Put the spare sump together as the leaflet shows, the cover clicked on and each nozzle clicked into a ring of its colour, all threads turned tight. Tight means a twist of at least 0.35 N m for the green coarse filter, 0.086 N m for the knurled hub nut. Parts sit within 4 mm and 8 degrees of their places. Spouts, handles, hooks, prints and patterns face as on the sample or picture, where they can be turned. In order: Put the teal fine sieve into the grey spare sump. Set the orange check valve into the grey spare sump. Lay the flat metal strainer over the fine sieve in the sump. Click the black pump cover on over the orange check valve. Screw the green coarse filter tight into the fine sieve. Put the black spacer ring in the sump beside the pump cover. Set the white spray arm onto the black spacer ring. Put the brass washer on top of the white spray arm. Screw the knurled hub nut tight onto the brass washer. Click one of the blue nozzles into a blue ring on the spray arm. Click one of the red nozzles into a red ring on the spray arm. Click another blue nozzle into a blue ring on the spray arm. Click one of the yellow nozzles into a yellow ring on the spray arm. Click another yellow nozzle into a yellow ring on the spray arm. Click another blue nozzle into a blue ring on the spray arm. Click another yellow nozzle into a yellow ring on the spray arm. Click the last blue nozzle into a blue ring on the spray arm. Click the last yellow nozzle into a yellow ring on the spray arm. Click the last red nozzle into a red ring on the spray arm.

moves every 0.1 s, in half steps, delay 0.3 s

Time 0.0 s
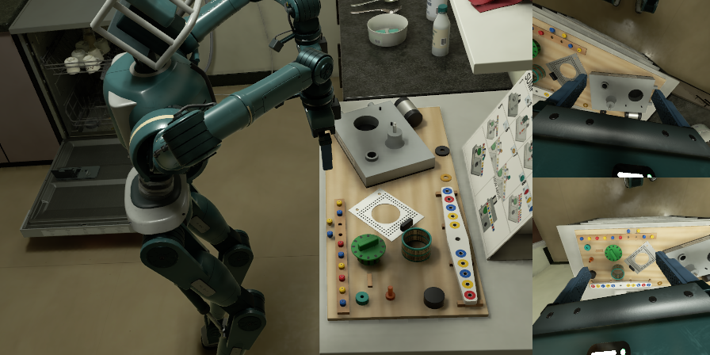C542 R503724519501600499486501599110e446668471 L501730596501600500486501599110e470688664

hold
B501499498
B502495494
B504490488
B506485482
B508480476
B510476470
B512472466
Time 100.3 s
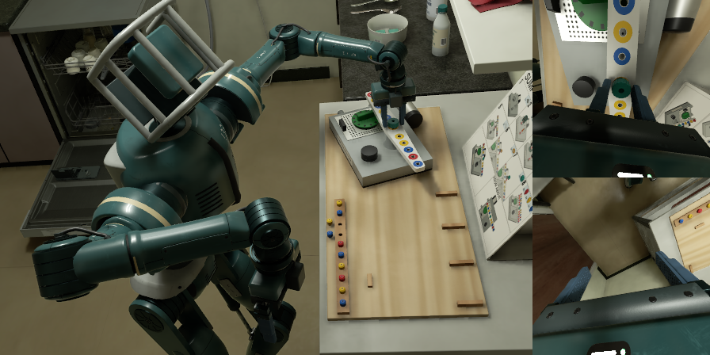C542 R478724414500600499537501593110e405667401 L555774603501600499597499526036e486720635

L500500500500460500500
hold
L500500500500498500500
L500500500500504500500
L500500500500528500500
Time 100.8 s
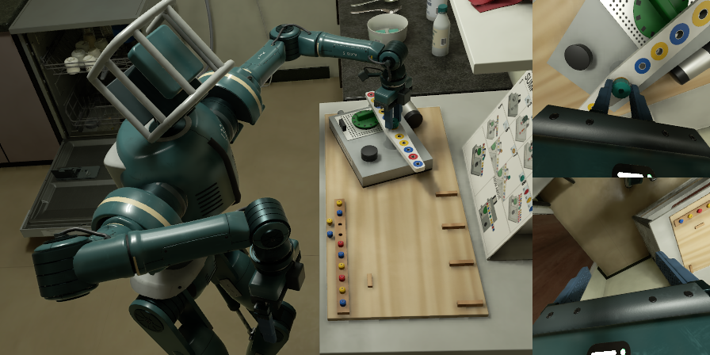C542 R478724414500600499537501593110e405667400 L555774603501600500568500573029e486720635

L500500500500556500500
L500500500500584500500
L502500499500606500500
L502500499500616500500
L502500499499618498500
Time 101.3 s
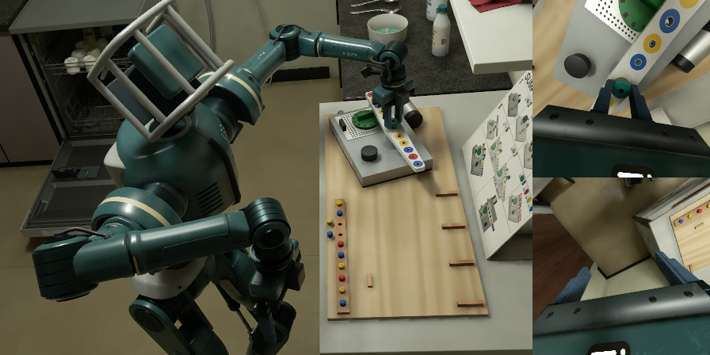C542 R478724414500600499537501593110e405667401 L555774603501600500591499542029e486720635

L502500499499618498500
L500500497500618500500
L500500497500618500500
L500500497500618500500
L500500497500618500500e501494502
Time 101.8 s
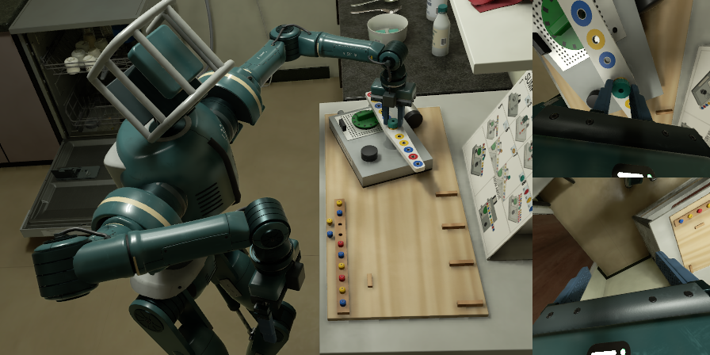C542 R478724414500600499537501593110e405667400 L555774603501600500578499438029e487721635

L500500497498620501500
L499500498498620501500
L499500498500618500500
L499500498500618500500
L499500498498618501500
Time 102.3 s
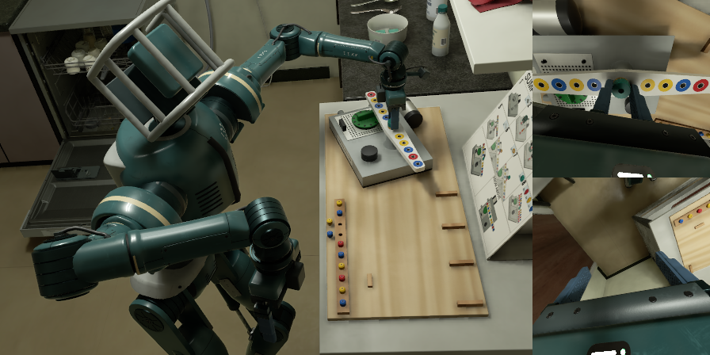C542 R478724414500600499537501593110e405667400 L555774603501600500479500402029e487720635

L499500498500616500500
L499500498500618500500
L499500498498620501500
L499500498500618500500
L499500498500618500500
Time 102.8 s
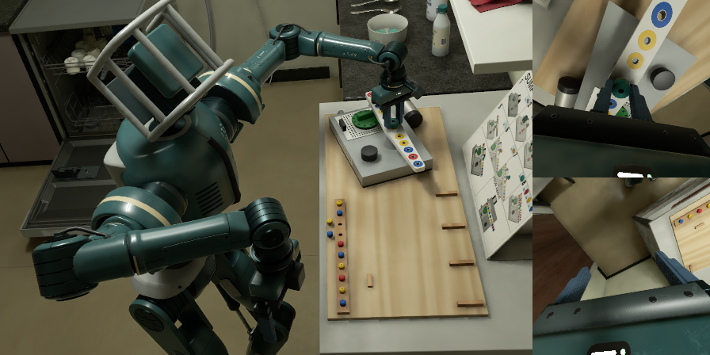C542 R478724414500600499537501593110e405667400 L555774603501600500403501475029e486720635

L499500498500618500500
L499500498500618500500
L500500500500618500500
L500500500500618500500
L500500500500614500500
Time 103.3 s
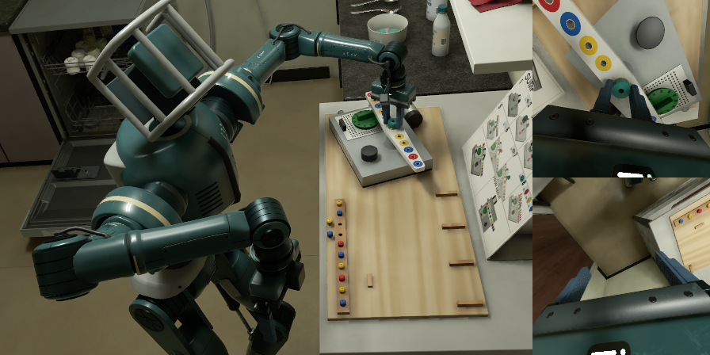C542 R478724414500600499537501593110e405667400 L555774603501600500434501575029e486720635

L500500500500598500500
L500500500500572500500
L500500500500540500500
hold
hold
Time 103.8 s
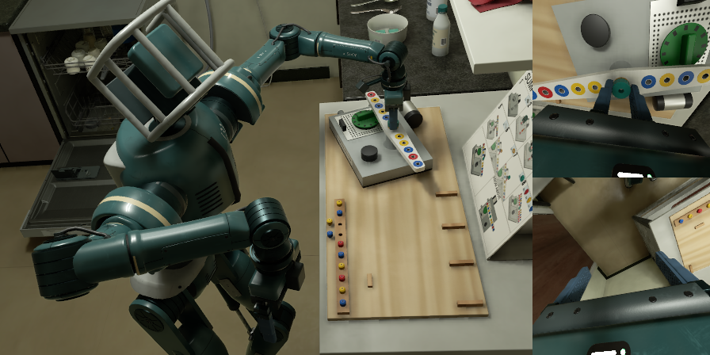C542 R478724414500600499537501593110e405667400 L555774603501600500522500597029e486720635

hold
L500500500500500500510
L500500500500500500507
hold
hold
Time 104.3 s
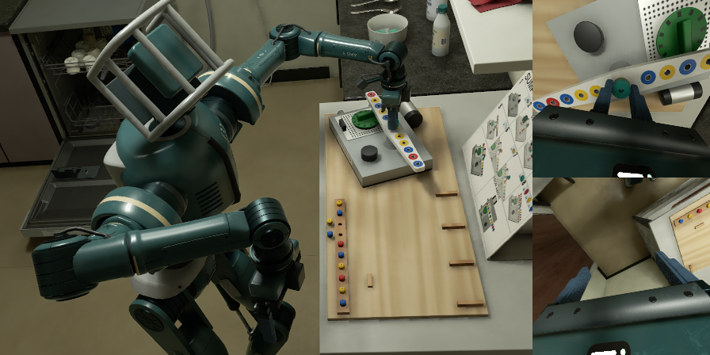C542 R478724414500600499537501593110e405667400 L555774603501600500528500596033e486720635

L500500500500486500500
L500500500500462500500
L500500500500436500500
L499500498500412500500
L499500498500398500500
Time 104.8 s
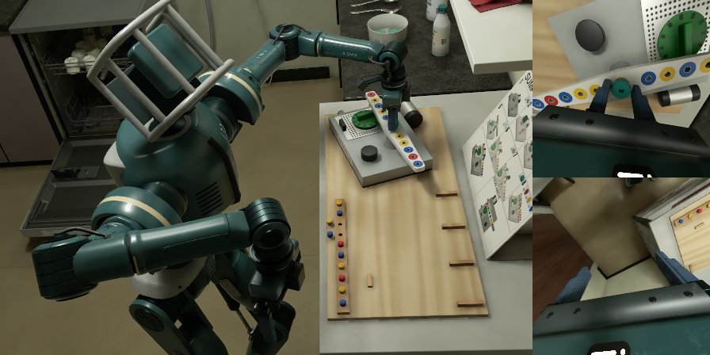C542 R478724414500600499537501593110e405667400 L555774603501600500516500599036e486720635

L500500500500392500500
L500500500500392500500
L500500500500392500500
L500500500500392500500
L502500499500392500500
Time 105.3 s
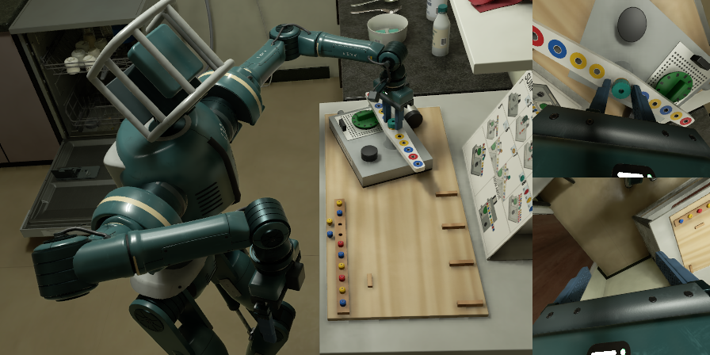C542 R478724414500600499537501593110e405667400 L555774602501600500430501572036e486720635

L502500499500392500500
L500500500500392500500
L500500500500392500500
L500500500500392500500
L500500500500394500500
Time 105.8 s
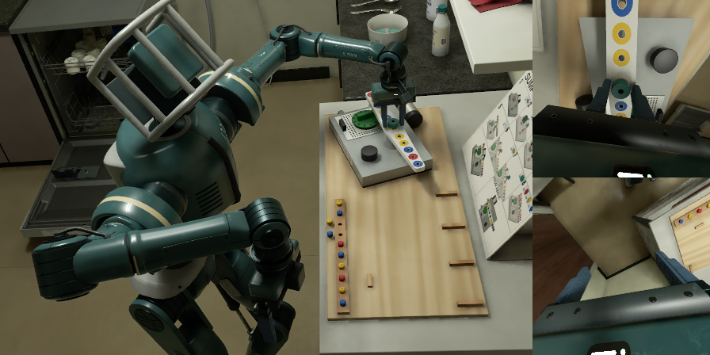C542 R478724414500600499537501593110e405667400 L555774602501600500402501479036e486721635

L502500499500392500500
L502500499500402500500
L500500500500422500500
L500500500500450500485
L500500500500478500500
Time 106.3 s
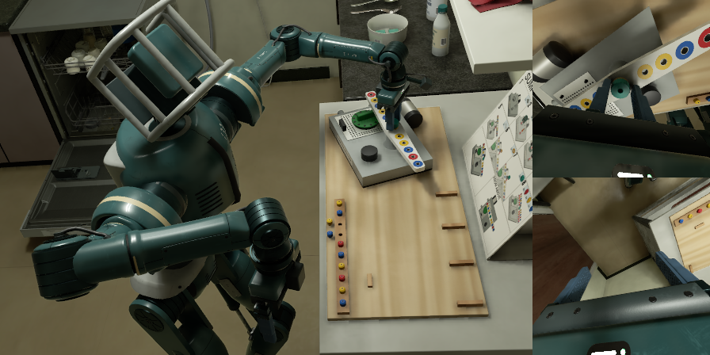C542 R478724414500600499537501593110e405667400 L555774602501600500464500407036e487721635

hold
hold
L499500498500514500500
L499500498500538500500
L499500498500566500500
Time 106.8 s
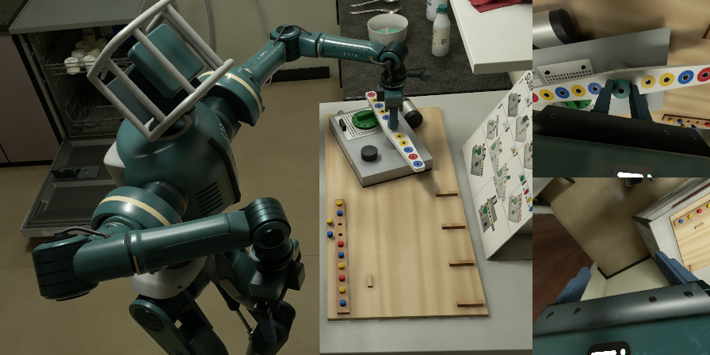C542 R478724414500600499537501593110e405667400 L555774603501600500486500401028e487721635

L499500498500590500500
L499500498500606500500
L499500498500610500500
L499500498500608500500
L499500498500610500500
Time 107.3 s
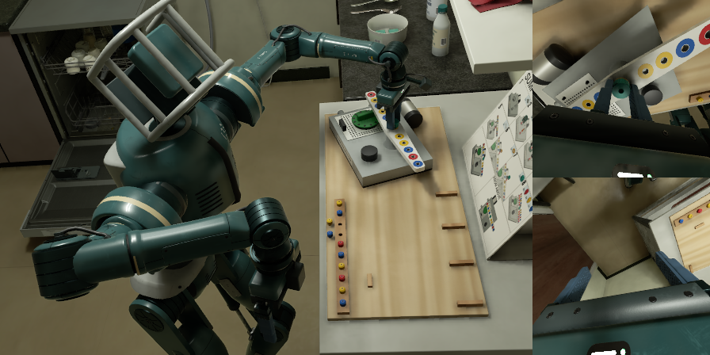C542 R478724414500600499537501593110e405667400 L555774603501600500429501429028e487721635

L499500498498610501500
L499500498498610501500
L499500498500608500500
L499500498500608500500
L500500500498608501500
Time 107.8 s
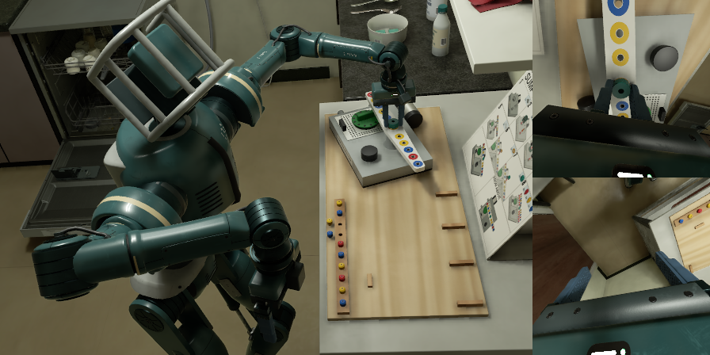C542 R478724414500600499537501593110e405667400 L555774603501600500403501523028e486721635

L500500500498608501500
L500500500500606500500
L500500500500608500500
L500500500500598500500
L500500500500578500500
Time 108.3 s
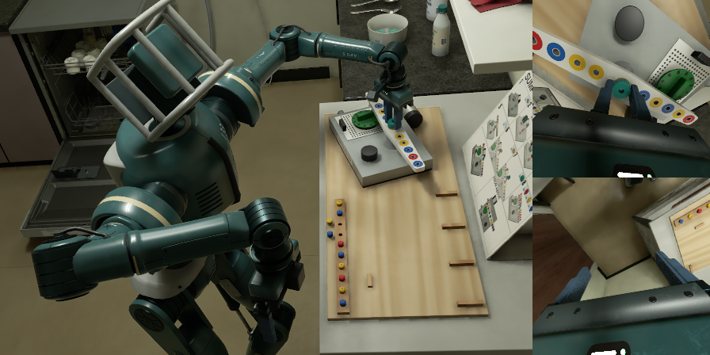C542 R478724414500600499537501593110e405667400 L555775603501600500468500595028e486721635

L500500500500550500500
L500500500500522500500
hold
hold
L500500500500500500510
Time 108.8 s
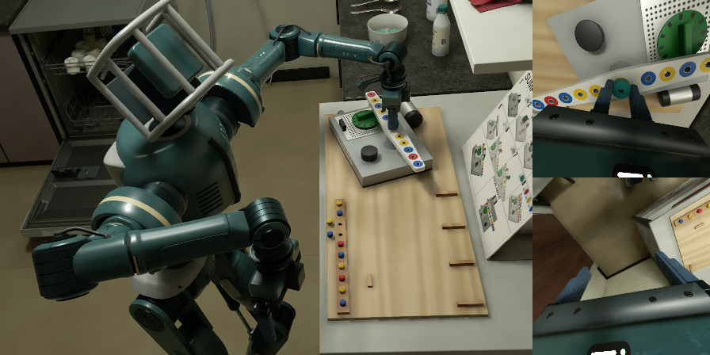C542 R478724414500600499537501593110e405667400 L555775603501600500527500596028e486721635

L500500500500502500508
hold
hold
L500500500500494500500
L500500500500474500500
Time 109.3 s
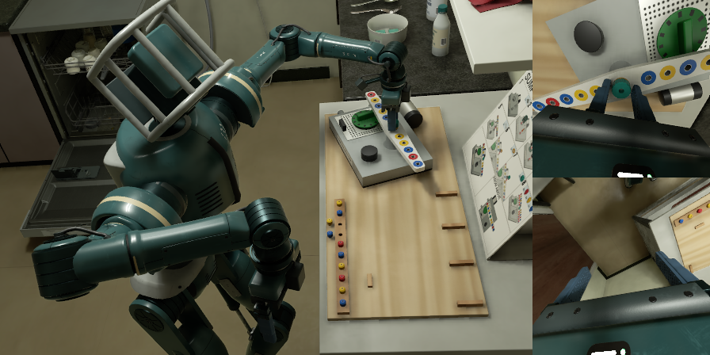C542 R478724414500600499537501593110e405667400 L555775603501600500528500596036e486721635

L500500500500448500500
L500500500500420500500
L500500500500404500500
L499500498500414500500
L499500498500434500485
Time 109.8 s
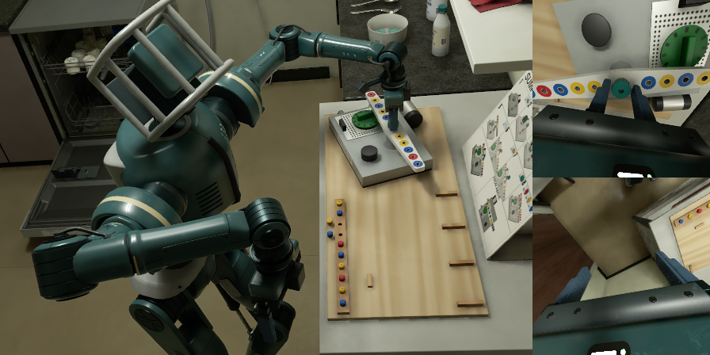C542 R478724414500600499537501593110e405667400 L555775603501600500491500600036e486721635

L500500500500462500500
hold
hold
L500500500500504500500
L501500502500530500500
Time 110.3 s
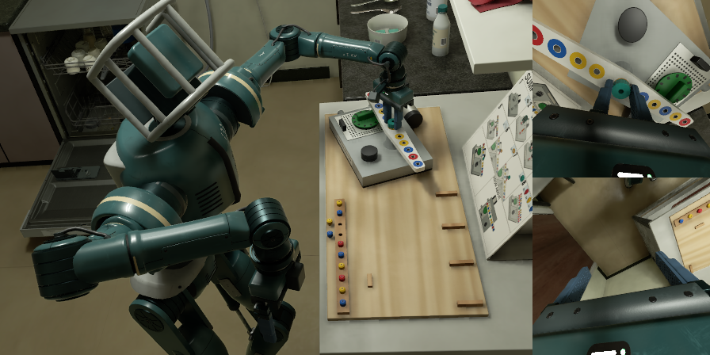C542 R478724414500600499537501593110e405667400 L554775602501600500444501583029e486721635

L501500502500560500500
L501500502500574500500
L500500500500572500500
L499500498500546500500
hold
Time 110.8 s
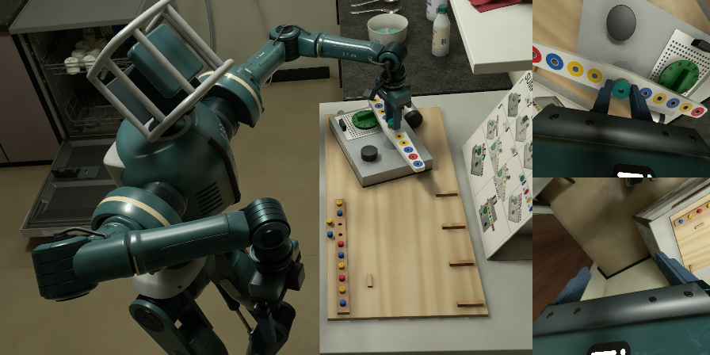C542 R478724414500600499537501593110e405667400 L555775603501600500476500597029e486721635

hold
hold
L500500500500506500510
L500500500498506501509
hold
L500500500500502500500
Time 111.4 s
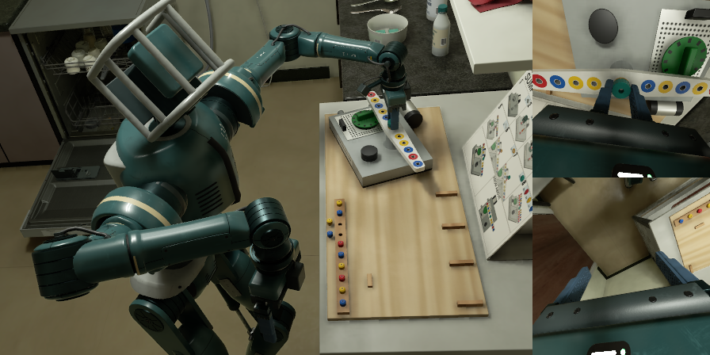C542 R478724414500600499537501593110e405667400 L555775603501600500494500600029e486721635

L500492500
L500478500
L494470484500500500485
L483474456
L473488423500498500500e515508493
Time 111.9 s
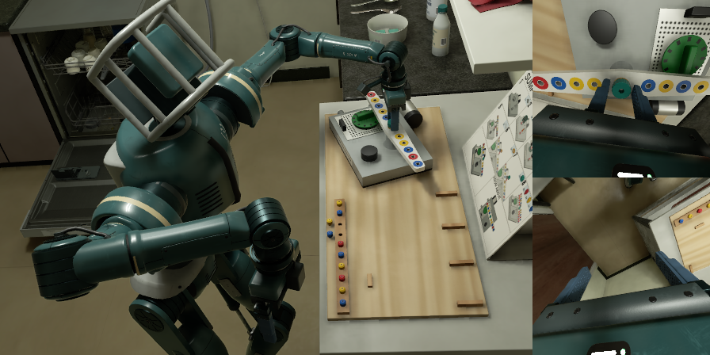C542 R478724414500600499537501593110e405667400 L555773603501600499497501600038e486721635

L464506397e524518485
L457520386500498500500
L455526383
L458526383500498500500
L458526381500496500500
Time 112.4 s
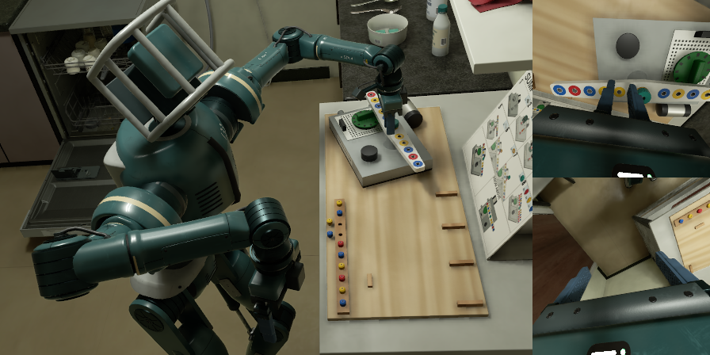C542 R478724414500600499537501593110e405667400 L548770584501600500496500600023e491725632

L458526383
L458524383498498501500
L456524382498498501500e553540420
L456526382500498500500e555520416
L458524383500496500500e552512410
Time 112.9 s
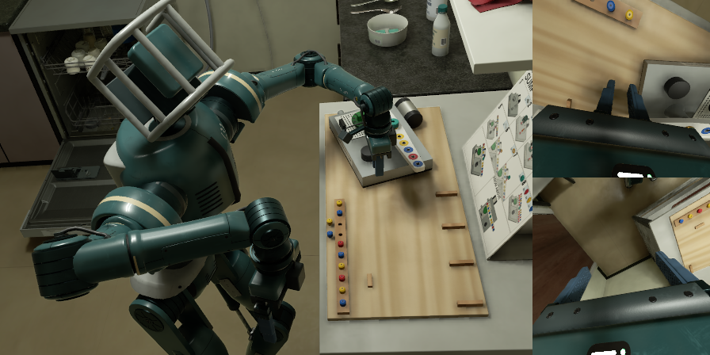C542 R478724414500600499537501593110e405667400 L536778552501600500493500600023e505740616

L458524383e548506406
L458526383e539510398
L458524383499498498500e528518391
L456524382497496500500e523508388
L456524382e514504388
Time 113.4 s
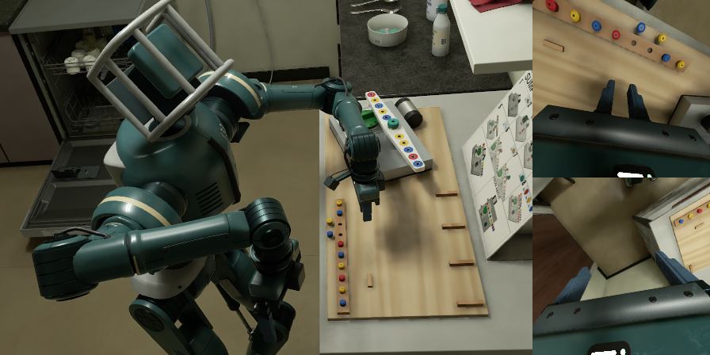C542 R478724414500600499537501593110e405667400 L524784520501600500491500600023e518744590

L458524383500498500500
L457526386
L462522401
L472516421497498500500
L482510452
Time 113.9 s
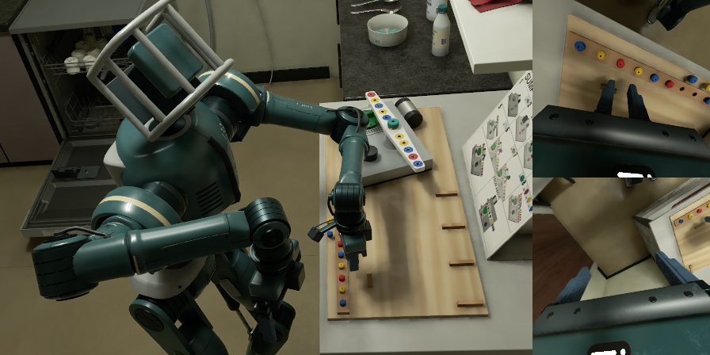C542 R478724414500600499537501593110e405666400 L512791488501600500488500599023e520747558

L493504480
hold
hold
hold
hold
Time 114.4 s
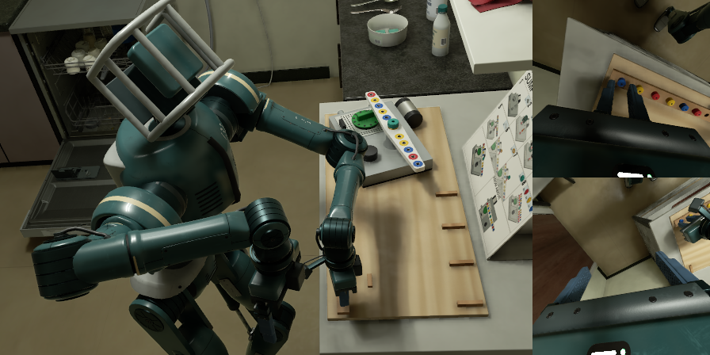C542 R478724414500600499537501593110e405666400 L507794473501600500488501599023e518748547

L500500503
hold
hold
hold
L500510500
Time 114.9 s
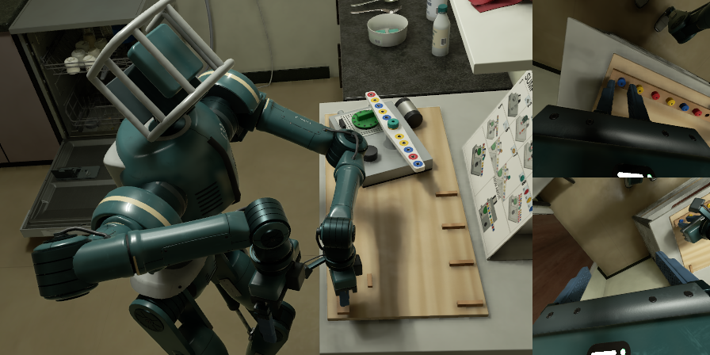C542 R478724414500600499537501593110e405666400 L507794473501600499488501599023e518748547

L499520498
L499522498
L499516498
L500510500
L500506500500500500478
hold
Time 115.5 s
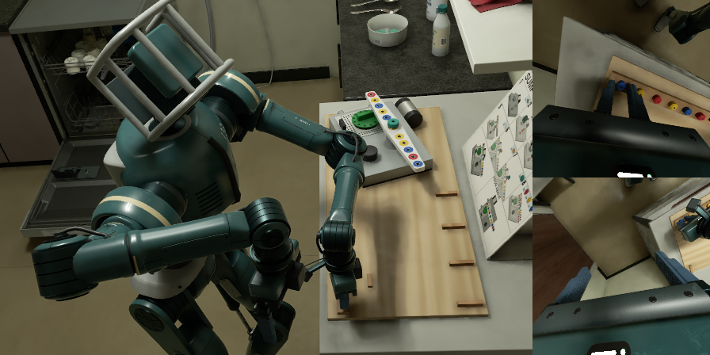C542 R478724414500600499537501593110e405666400 L507798473501600499487501599023e517749547

hold
hold
L500498500
L500488500
L504474505
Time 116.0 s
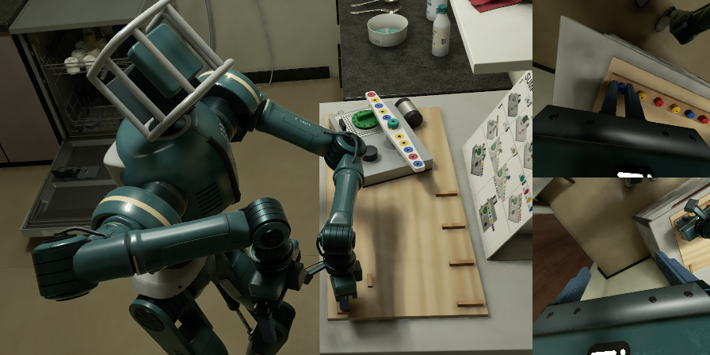C542 R478724414500600499537501593110e405666400 L507799473501600499487501599013e517749547

L518456527
L534444552e520480548
L552452579501498502500e521482574
L562468594501496502500e519482592
L565474600500496500500e511482602
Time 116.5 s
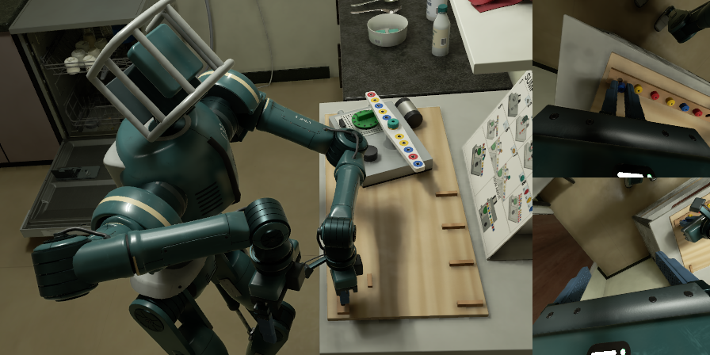C542 R478724414500600499537501593110e405667400 L509792477501600499488501599013e520746553

L565476600502496499500
L566478601503496500500
L566478601501496502500
L566478601500494500500
L565478600
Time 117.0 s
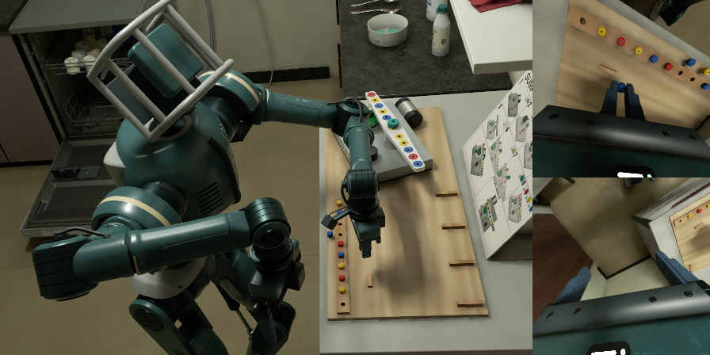C542 R478724414500600499537501593110e405667400 L526783503501600499484501599013e522741579

L566476599500496500500
L566478599500496500500
L565478600502496499500
L566478601502496499500
L566478599500496500500
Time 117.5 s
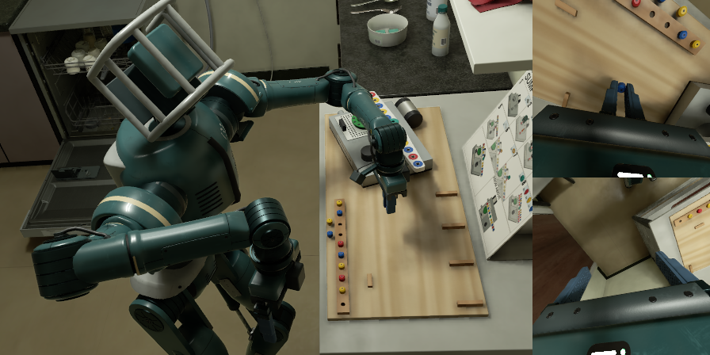C542 R478724414500600499537501593110e405667400 L544777530500600499480501598013e517734602

L562480594500496500500
L548490575
L533502551502498499500
L517504525
hold
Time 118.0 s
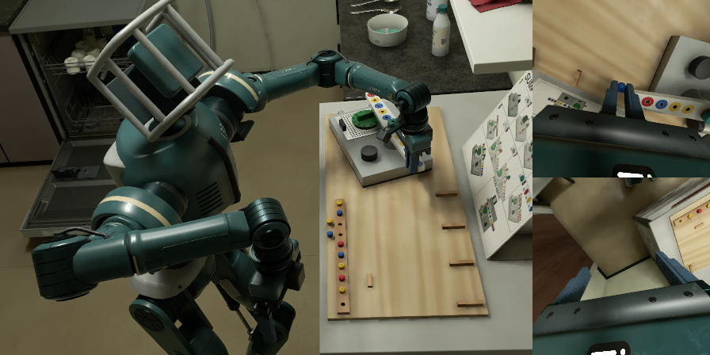C542 R478724414500600499537501593110e405667400 L562771557501600499477501597013e511728613

hold
hold
hold
hold
L500500497
hold
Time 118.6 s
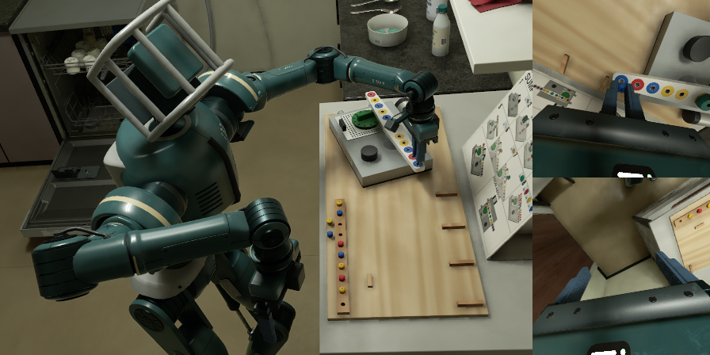C542 R478724414500600499537501593110e405667400 L565772562501600500476501597013e510728613

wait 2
L498506501
L498512501
L500514503
L500514503
L500518500
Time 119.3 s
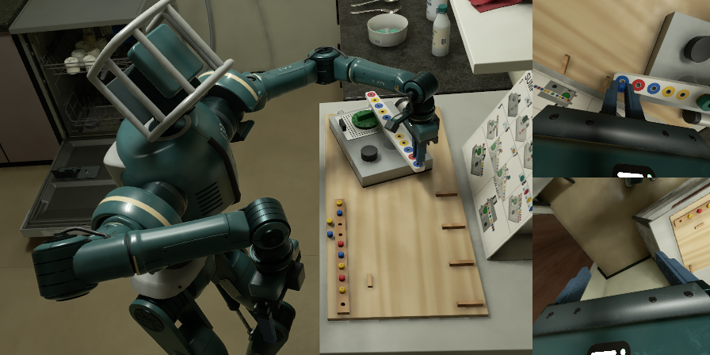C542 R478724414500600499537501593110e405667400 L565772562501600500476501597013e510728613

L499522498
L500526500
L498530501500500503500
L498538501
L498544501
